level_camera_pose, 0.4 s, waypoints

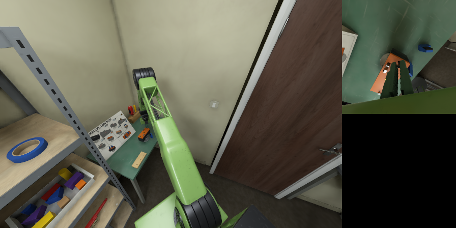R -265 896 905, 0 100 0, 93 0 38, 8. Base. Camera 1002, 0 61 79, 100 0 0
R434724476500600500593500538008 B500500500

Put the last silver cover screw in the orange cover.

R434726476500600500593500538000
